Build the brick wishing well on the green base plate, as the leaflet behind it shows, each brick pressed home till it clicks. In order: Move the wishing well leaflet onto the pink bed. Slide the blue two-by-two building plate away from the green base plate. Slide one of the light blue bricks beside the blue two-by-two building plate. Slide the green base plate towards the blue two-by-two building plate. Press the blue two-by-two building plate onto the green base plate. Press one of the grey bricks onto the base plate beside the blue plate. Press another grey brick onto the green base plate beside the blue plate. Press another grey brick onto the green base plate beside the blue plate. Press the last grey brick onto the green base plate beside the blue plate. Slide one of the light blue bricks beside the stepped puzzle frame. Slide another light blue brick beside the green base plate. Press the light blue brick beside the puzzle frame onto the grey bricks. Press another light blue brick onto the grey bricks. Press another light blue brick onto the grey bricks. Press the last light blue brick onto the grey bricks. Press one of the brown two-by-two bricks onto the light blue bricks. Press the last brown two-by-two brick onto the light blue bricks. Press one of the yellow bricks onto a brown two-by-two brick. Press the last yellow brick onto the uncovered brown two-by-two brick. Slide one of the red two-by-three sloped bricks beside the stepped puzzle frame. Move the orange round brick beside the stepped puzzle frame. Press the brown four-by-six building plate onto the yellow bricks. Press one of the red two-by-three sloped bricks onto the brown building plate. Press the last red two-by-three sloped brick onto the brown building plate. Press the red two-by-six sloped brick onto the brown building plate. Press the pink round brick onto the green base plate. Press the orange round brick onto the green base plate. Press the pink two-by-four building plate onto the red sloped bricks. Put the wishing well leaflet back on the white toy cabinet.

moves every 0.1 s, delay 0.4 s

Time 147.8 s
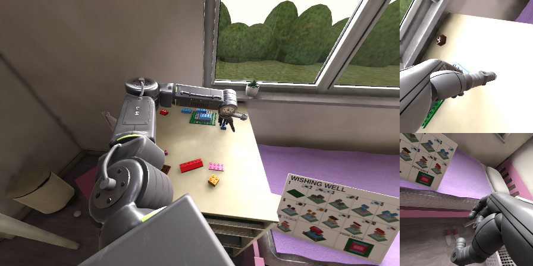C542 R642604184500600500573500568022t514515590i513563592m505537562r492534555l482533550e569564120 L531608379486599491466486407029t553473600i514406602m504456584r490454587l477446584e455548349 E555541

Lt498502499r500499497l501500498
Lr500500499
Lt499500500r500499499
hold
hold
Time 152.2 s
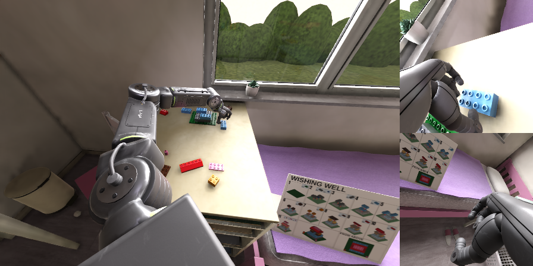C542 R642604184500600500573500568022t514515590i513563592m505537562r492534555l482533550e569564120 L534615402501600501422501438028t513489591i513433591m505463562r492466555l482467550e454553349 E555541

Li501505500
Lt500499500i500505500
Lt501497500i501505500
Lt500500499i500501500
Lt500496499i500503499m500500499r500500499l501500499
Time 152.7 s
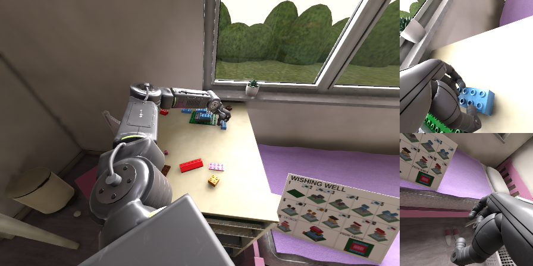C542 R642604184500600500573500568022t514515590i513563592m505537562r492534555l482533550e569564120 L534617402501600501422501438019t513484591i514440591m505463562r492466555l482467550e455553349 E555541

L499499500i500504498m500500497r500500498l501500498
L498492501t500495499i501505498r500500497
L496483504m500500497l500500498
L490471511500501500500t500495498i501506497m500500497r500500498l500500498
L482464519500502500500t500496498i501506498r500500498l500500498
L474465528500503500500t500497498i501505498m500500497r500500498
L468471535500503500500r500499498l500499498
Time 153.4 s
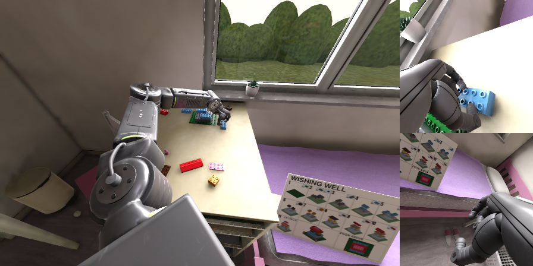C542 R642604185500600500573500568022t514515590i513563592m505537562r492534555l482533550e569564120 L534617403501600501422501438016t514482591i514442592m505463560r492466554l482467548e455553349 E555541

L465482539500503500500i501506498
L465492539500503500500t500496498i501507497m500499498r500499498
L470500533t500495498i501508497l500499499
L477504524501502500500t500494498i501509497m500499498r500499498l500499499
L486504514t500493498i502510496l500499499
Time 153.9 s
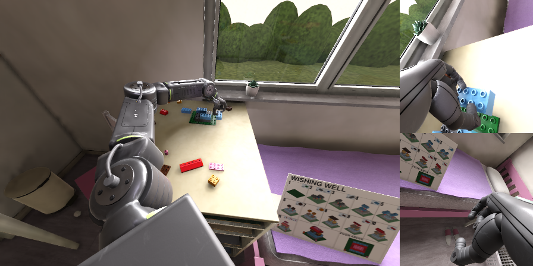C542 R642604184500600500573500568022t514515590i513563592m505537562r492534555l482533550e569564120 L526604412501600501420501440016t514481591i514442592m505463556r492466551l482467546e453551348 E555541

Lt500492497l500499499
Lt500494497i502509496r500499499
Lt500496498i501506497
Lt499497498
L500500499m500501501r500500501l501501501
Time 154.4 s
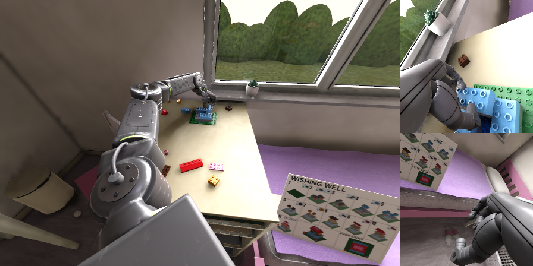C542 R642604184500600500573500568022t514515590i513563592m505537562r492534555l482533550e569564120 L515603425501600501418501443017t514481591i514442592m505462553r492465548l482465544e457553349 E555541

L501501501499498499500i500506498
L503504502498497498500t500497498
L503508502
L501512501
L498512500
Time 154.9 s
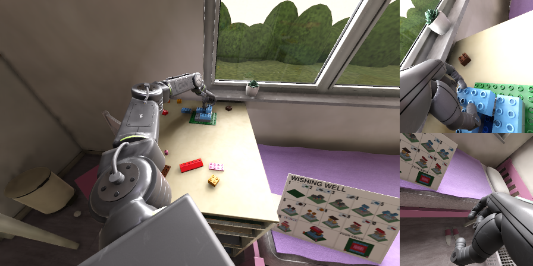C542 R642604184500600500573500568022t514515590i513563592m505537562r492534555l482533550e569564120 L514604425501600501418501443017t514481591i515442592m505462553r492464547l482465543e457553349 E555541

L497510498
L497507498
L498505498
L500503499
L501502499
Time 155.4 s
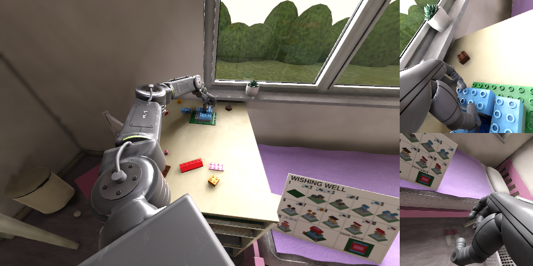C542 R642604184500600500573500568022t514515590i513563592m505537562r492534555l482533550e569564120 L515607426503600499419502441016t514481591i514442592m505463554r492464548l482466544e459555350 E555541

L500501500
L498501501
Re500500500 L498501499i501507497e502497500
L498502498t500496499i502508497l500500499
L499506498t500495498i502509496m500499499r499500499
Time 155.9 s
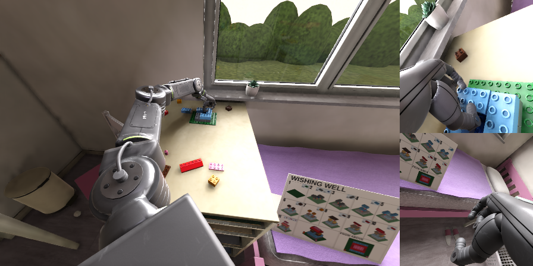C542 R642604184500600500573500568022t514515590i513563592m505537562r492534555l482533550e569564120 L515610426503600499419502441016t514481591i514442592m505463554r492464548l482466544e459555350 E555541

L499511499t500494498
L499516500t499493498i501510496l500499499
L499518500r500500499
L500516500t500492498
hold
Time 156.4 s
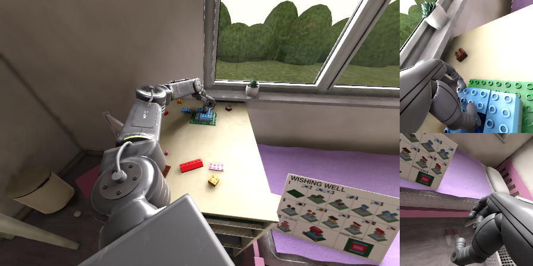C542 R642604185500600500573500568022t514515590i513563592m505537562r492534555l482533550e569564120 L515610426503600499419502441016t514481591i515442592m505463554r492464548l482466543e459555350 E555541

L500509501
L499504501
L500500501
L499498500
hold
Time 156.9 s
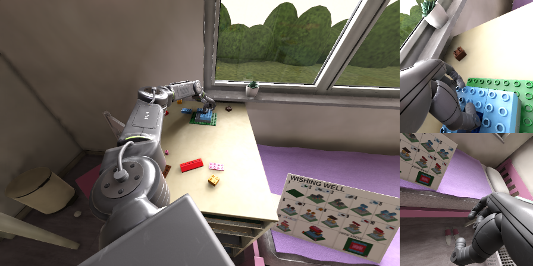C542 R642605185500600500573500568022t514515590i513563592m505537562r492534555l482533550e569564122 L515612427503600500420503441017t513481589i514441590m505462553r491464547l482465543e460556351 E555541

L499499500t501492497
hold
hold
Lt500495498i501507498m500500499
Lt500497499i501505499
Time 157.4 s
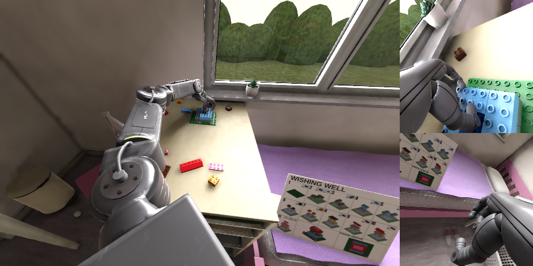C542 R642604185500600500573500568022t514515590i513563592m505537562r492534555l482533550e569564120 L515611426503600499419502441017t513482591i514442591m505462553r491464547l482465542e459555350 E555541

L499498499t500499500i500502500m500501500
L498497499t500501500i500499500m500500501
L493492501500497500500t500502500
L487487505500492500500t500503500i500497500
L477486509500482500500t499504500i499495500m500500501r500501501l500501501
L470489511500473500500t499508500i499490500m500501504r500502503
L468493512500467501500t499508501i499490501m500500505r500502505l500502504
L469496512500465501500m500500505
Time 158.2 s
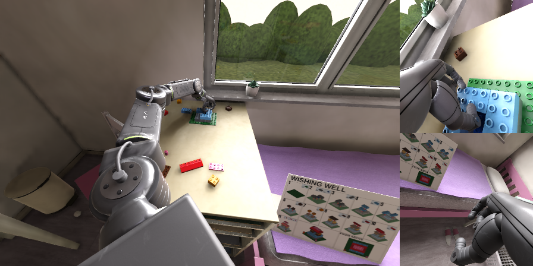C542 R642604184500600500573500568022t514515590i513563592m505537562r492534555l482533550e569564120 L514611426503600499420502440018t514482591i514441592m505462553r491464547l482465542e458555350 E555541

L472498511501464501500m500500504l501501505
L473499510501464501500m500501504r500500502
L474500510501464501500l501500503
L474501510501464500500r500500502
L474503511500464501500r500500502l500500501
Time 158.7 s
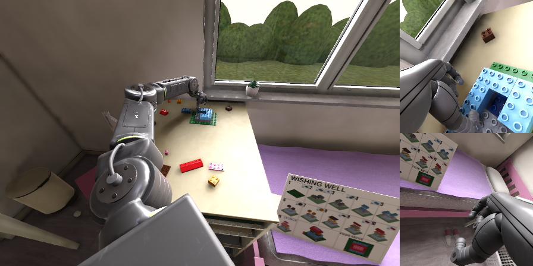C542 R642604184500600500573500568022t514515590i513563592m505537562r492534555l482533550e569564120 L504607430502600500443501418032t513491592i513431592m505463558r491466551l482466545e452553348 E555541

L473505511500464501500
L472508511500464501500r500500501
L471511511500464501500
L473514510500468501500
L477515509500474501500
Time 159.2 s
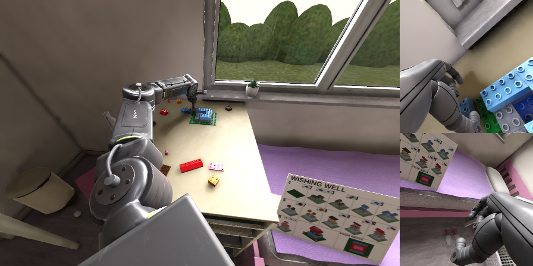C542 R642604184500600500573500568022t514515590i513563592m505537562r492534555l482533550e569564120 L491607436501600501498501400033t513492592i513429593m505463562r491466554l482467550e451552348 E555541

L485512505500484501500
hold
hold
hold
hold
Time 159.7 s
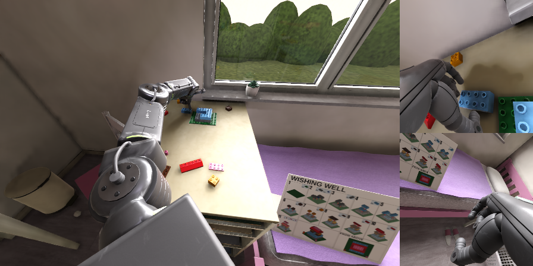C542 R642604184500600500573500568022t514515590i513563592m505537562r492534555l482533550e569564120 L480612441499600500546501411033t512492592i513429593m505463562r492466555l482467550e462555350 E555541

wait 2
L499504500501500499500t500495499i500505499
L499509500
L499510500t501495499
L500508499t501498499i501505499
L500505499t501495499i501505499
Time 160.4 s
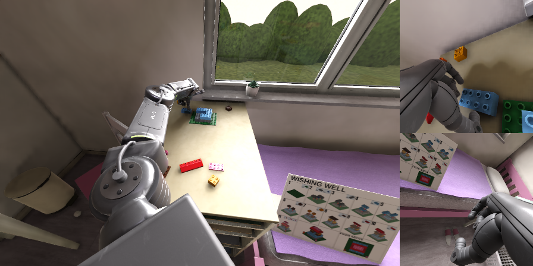C542 R642604184500600500573500568022t514515590i513563592m505537562r492534555l482533550e569564120 L478614441499600500552501414033t512492592i513429593m505463562r492466555l482467550e464556351 E555541

L499503499i501505500
L499502499i500505501
Li500505500
Lt500499500i500505500
Lt500498500i500503500
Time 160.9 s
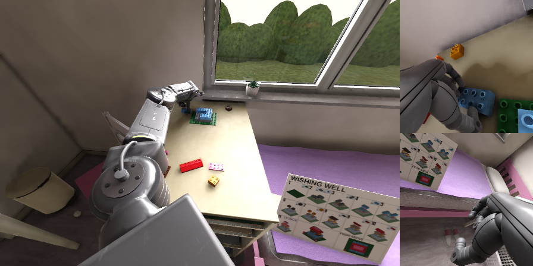C542 R642604184500600500573500568022t514515590i513563592m505537562r492534555l482533550e569564120 L478617441500600501552501414023t513486591i514437591m505463562r492466555l482467550e465558351 E555541

Li500503499
L499498499t500497499i501504498m500500498r500500498l500500498
Re501499500 L500490498500503500500m500500497e494491499
L502480496500508500500t500496498i501506498r500500497
L505472493500518499500t500496499i501507498m500500497l501500498
L508469489500527499500r500500498
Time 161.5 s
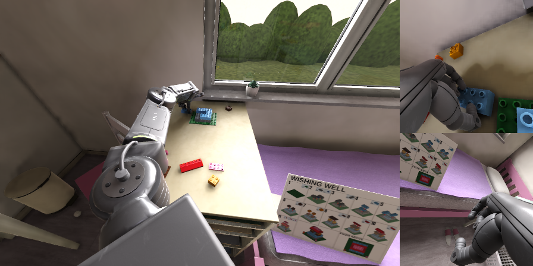C542 R642604184500600500573500568022t514515590i513563592m505537562r492534555l482533550e569564120 L478618442500600501552501414017t514482591i514442592m505463562r492466555l482467550e465558351 E555541

L511472487500533499500i501506498m500500497r500500498l501499498
L512476486500535500500t500495498i501507498r500500498l500500498
L514480485500536500500i501508497m500500497r500500498l500500498
L514484484500535500500t500494497r500499498l500500498
L515487483500536500500t500493497i501510496m500500498
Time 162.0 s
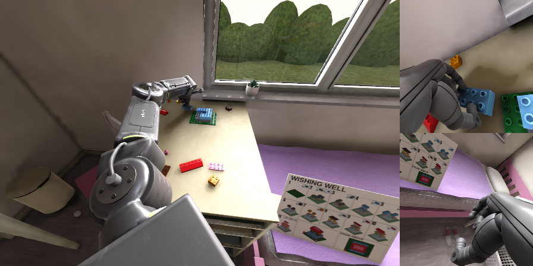C542 R642604184500600500573500568022t514515590i513563592m505537562r492534555l482533550e569564120 L480609439500600501531501405016t514482591i514442592m505463558r492467552l482467547e456553349 E555541

L515490482500535499500t500492497i502510496m500499498r500499499l500499499
L516492481500536499500r500499499l500499499
L517495480499536499500
L519499479499536500500r500499499l500499499
L520503479500535500500
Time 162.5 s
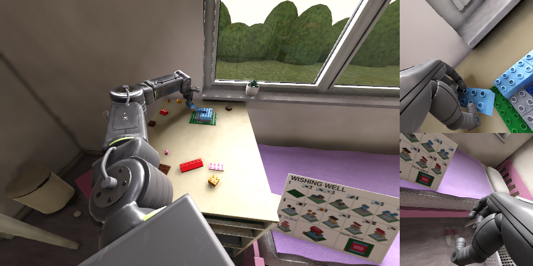C542 R642604185500600500573500568022t514515590i513563592m505537562r492534555l482533550e569564120 L486601433500600501479501402016t514482591i514442592m505463554r492466549l482467544e444553345 E555541

L519508479500531499500
L516512482500526499500
L510510487499516499500
hold
Lt500493497i501509496r500499499
